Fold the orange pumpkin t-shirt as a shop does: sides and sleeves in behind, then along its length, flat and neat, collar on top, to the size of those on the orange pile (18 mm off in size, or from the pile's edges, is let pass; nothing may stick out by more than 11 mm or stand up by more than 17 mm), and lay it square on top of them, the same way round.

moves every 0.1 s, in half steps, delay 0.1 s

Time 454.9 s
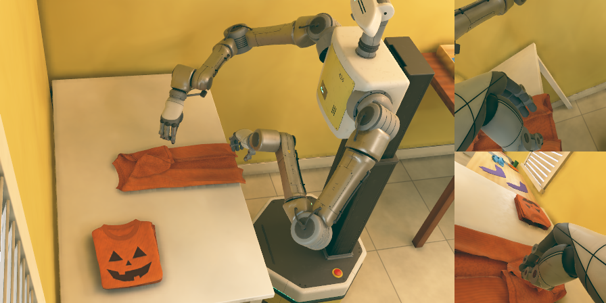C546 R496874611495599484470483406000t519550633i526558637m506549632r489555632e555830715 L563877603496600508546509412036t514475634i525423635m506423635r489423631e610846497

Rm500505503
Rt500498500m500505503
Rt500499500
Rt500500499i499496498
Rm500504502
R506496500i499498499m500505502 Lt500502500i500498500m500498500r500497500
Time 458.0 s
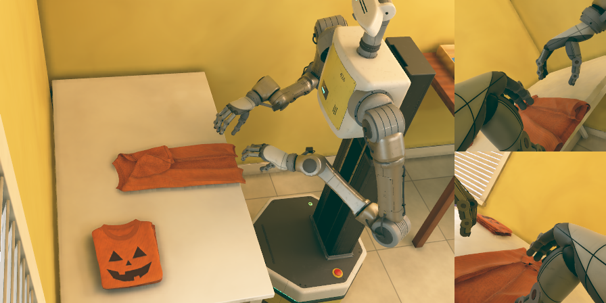C546 R548874626463582456432444453070t512508634i525594636m507594636r489594631e645868718 L574877594452583528580555477069t512492634i525406635m506406635r489406631e684869520

R506500500498500500500 L502500500502500502500e435476429
R528508505492508506500 L506508500506490508500e500494488
R554516508486516511500 L514518503511478516500e580512561
R568522509483520515500 L520522505513472523500e620516609
R562528507483520519500 L516530505511472524500e611510617
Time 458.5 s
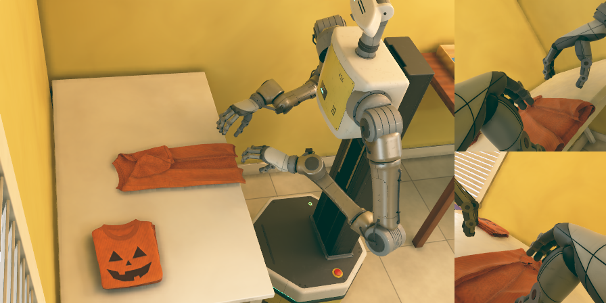C546 R553876627457578454432439460070t512508634i525594636m507594636r489594631e659868712 L574879594445578528578560485069t512492634i525406635m506406635r489406631e680866513

R548544502483520523500 L508544504507474526500e565506583
R540560500485520525500 L502558506503476526500e507508530
R532570497489518524500 L498562508501478526500e468514501
R528574495489514522500 L496556510501482526500e454518502
R520562495491512518500 L498546512501486522500
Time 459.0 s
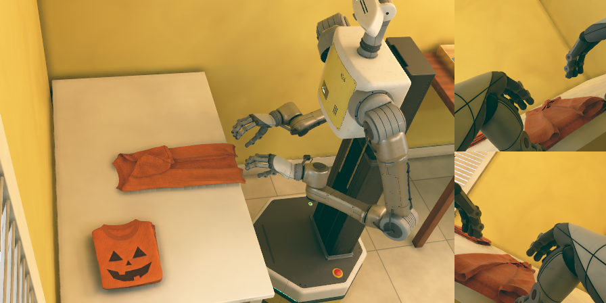C546 R565887627435560454441422481070t512508634i525594636m507594636r489594631e690860684 L575890595422561515562578506069t512492634i525406635m506406635r489406631e692869529

R514546499493510514500 L500534510501490516500
R506524498e496504488 L500520506
R500508500
hold
hold
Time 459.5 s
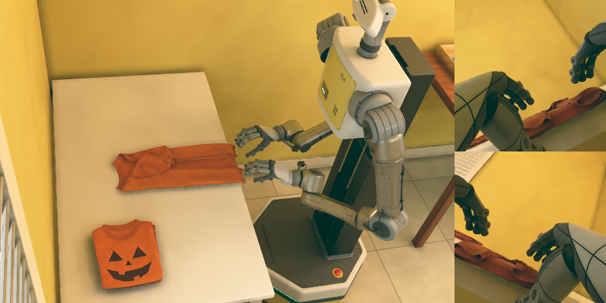C546 R568897627426551456448415489070t512508634i525594636m507594636r489594631e692859675 L575897597414551509552585511069t512492634i525406635m506406635r489406631e686872531

hold
R500500500
L498500500
R496502500 L496500500
hold
L500500500
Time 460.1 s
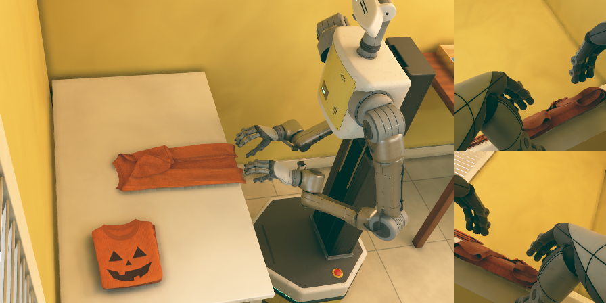C546 R568897627426551456448415488070t512508634i525594636m507594636r489594631e691860675 L574897597415551510552585511069t512492634i525406635m506406635r489406631e685872531

hold
hold
R496502500 L494502500500498500500
R488504498 L486504497
R480504497498500500500 L478504497
R474504497 L474506495
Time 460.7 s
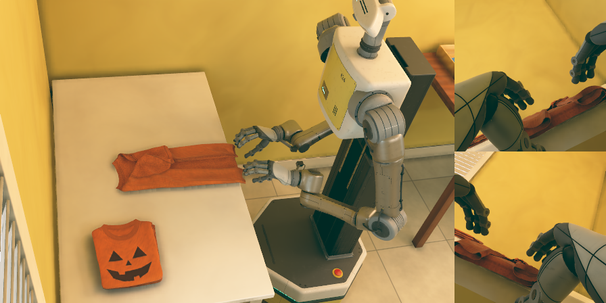C546 R566898626426551456448415488070t512508634i525594636m507594636r489594631e690861675 L573898596415551509552585511069t512492634i525406635m506406635r489406631e685873532

R470504495 L470504493
R468502493 L468500493
R464500493e470518505 L464498493
R464498493e468518507 L462498492
R466498493 L466500495
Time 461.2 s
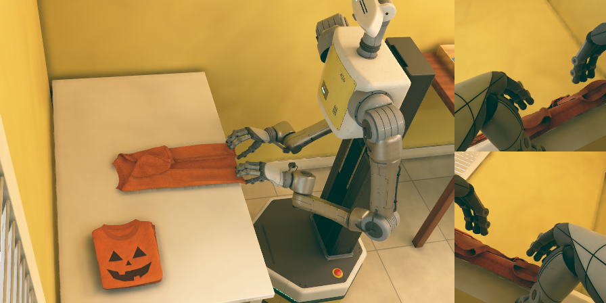C546 R558899625426551456448415489070t512508634i525594636m507594636r489594631e683865675 L565899594415551509552585511069t512492634i525406635m506406635r489406631e679874532

R472498495 L474500495
R484498497 L484496495
R494494500 L494494498
R504490500 L504490500
R508488502 L508490502
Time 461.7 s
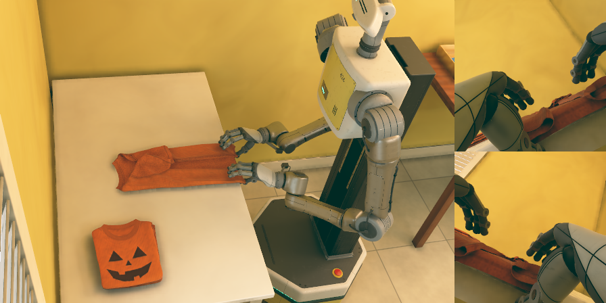C546 R552899623426551455448415489070t512508634i525594636m507594636r489594631e679868675 L559898593415551509552585511069t512492634i525406635m506406635r489406631e674875532

R508492502 L508492502
hold
hold
hold
Rt501504500i500498500m500496500r500497500 Lt501496500i500503500m500503500r500503500
R504498500t501505500i500497500m500495500r500495500 L504498502t501494500i500505500m500505500r500505500
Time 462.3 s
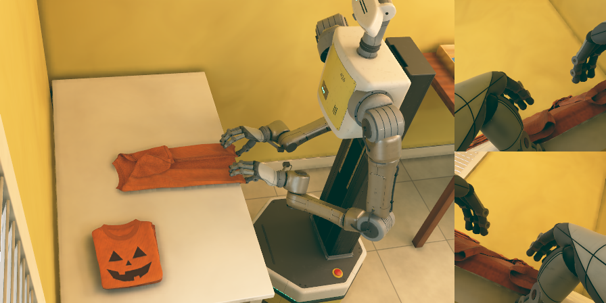C546 R553897624426551456448415489070t512508634i525594636m507594636r489594631e680867675 L560897593415551509552585511069t512492634i525406635m506406635r489406631e676875532

Rt501505500m500495500r500495500 Lm500505500
R504498502t501505500i500497499m500495499r500495500 L504498502t501495500i500505500m500505500r500505500
R504498502t501504500i500497499m500495499r500495500 L504498500t501496500i500505500m500505500r500505500
R504498502t501504500i500496500m500495500r500495500 L504498500t501496500i500505500m500505500r500505500
R504498502t501504500i500495500m500496500r500495500 L504498502t501496500i500505500m500505500r500505500
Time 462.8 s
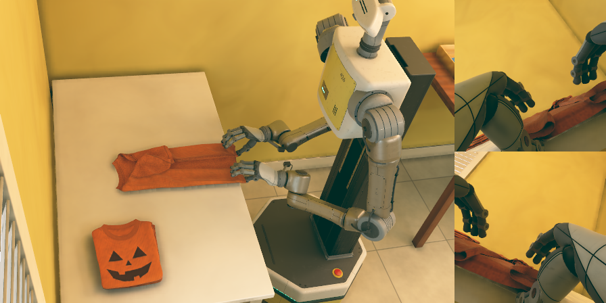C546 R554897624426551456448415489057t513515634i525589635m506586635r489587631e681867675 L561897594415551509552585511055t513485634i525414635m506414635r489413631e676875532

R504498502t501504500i500495500m500496500r500495500 L504496502i500505500m500505500r500505500
R504498502t501504500i500495500m500495500r500495500 L504496502t501496500i500505500m500505500r500505500
R504498500t501504500i500495500r500495500 L504498502i500505500m500505500r500505500
R504498500i500496500m500496500r500495500 L504498502t501496500i500505500m500505500r500505500
R504498502t501503500i500495500m500495500r500495500 L504498500t501496500i500505500m500505500r500505500
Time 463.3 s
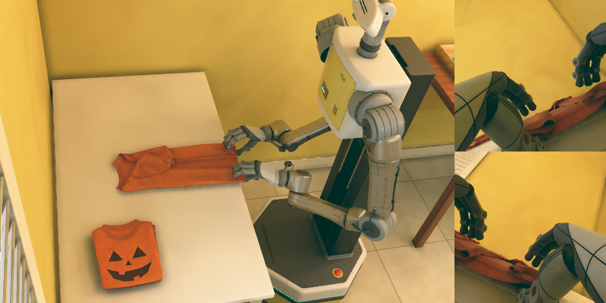C546 R555896624426551456448415489044t514520634i525582635m506579635r489579631e681866675 L561896594415551509552585511042t514479634i525421635m506421635r489421632e677874532

R504498502t501503500i500496500r500495500 L504498500i500505500m500505500r500505500
R504498502t501504500i500496500m500496500r500495500 L504498502t501496500i500505500m500505500r500505500
R504498502i500496500m500496500r500495500 L504498502t501496500i500505500m500505500r500505500
R504498502t501503500i500496500m500496500r500495500 L504498502i500505500m500505500r500505500
R504498500t500503500i500496500m500496500r500495500 L504498502t501496500i500505500m500505500r500506500
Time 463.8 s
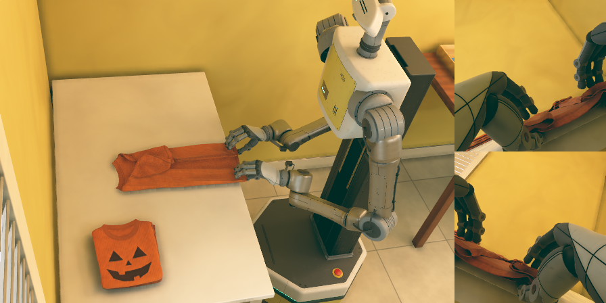C546 R556896624426551456448415489033t514525634i525575635m506573635r489571631e682866675 L562896594415551509552585511028t515474634i525429636m506429635r489428632e678874532

R504498500t501503500i500496500m500496500r500495500 L504498502t501496500i500506500m500505500r500506500
Rt501503500i500496500m500496500r500495500 Lt501496500i500506500m500505500r500506500
R502498502t501504500i500496500m500496500r500495500 L502498500t501496500i500506500m500505500r500506500
R500496502i500496500m500495500r500495500 Lt501496501i500506500m500505500r500506500
Rt501504500i500495500m500495500r500494500 L500496500t501496501i500506500m500505500r500506500
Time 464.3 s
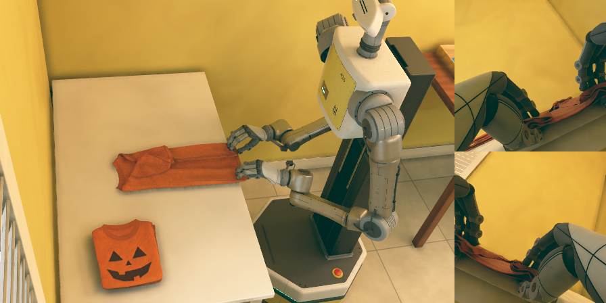C546 R556896624426551456448415489022t515529634i525569635m506566635r489563632e683865676 L563896594415551509552585511015t515468634i525438636m506437635r489438632e678874532

Rt501504500i500495500m500495500r500494500 Lt501495500i500506500m500505500r500506500
R502498500i500495500m500495500r500494500 Lt501493500i500507499m500506500r500506500
Rt501504500i500495500m500495500r500494500 Lt501493500i500506499m500506500r500506500
Ri500495500m500495500r500495499 Lt501493499m500506499
Rt501504501i500495500m500495500 Lt501495499i499503499m500502499
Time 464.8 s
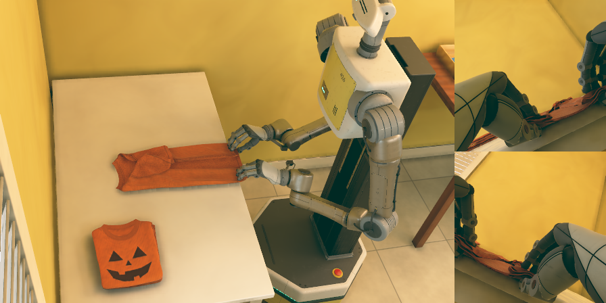C546 R556895624426551456448415489009t516535634i525562635m506559635r489555632e683865676 L563895594415551509552585511003t516464635i526445636m506444637r489446632e678874532

Rt501504501i500494500m500495500 Lt502481493i497510496m500506496r500501499
Rt501505500i500494500m500495500 Lt504467486i495518492m499510494
Rt501508500i500493499 Lt506458479i493524488m499514492
Rt501507499 Lt505459480m499513493
Rt502519494i497490496m499493496 Lt505460480
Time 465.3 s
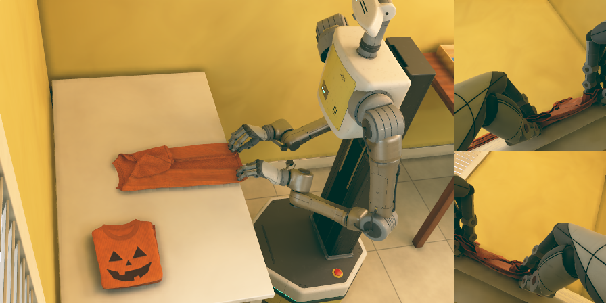C546 R556895624426551456448415489003t516536636i526556636m507554637r489552631e683865676 L563895594415551509552585511000t517461635i524444636m505445636r489448632e678874532

Rt504534486i495482492m499488494 Lt505460480
Rt506544478i493476488m499485491 Lt505460480
Rt506543479 Lt505460480m496513493
Rt506542479i496475488 Lt505460480
Rt506542479i494476488 Lt505460480
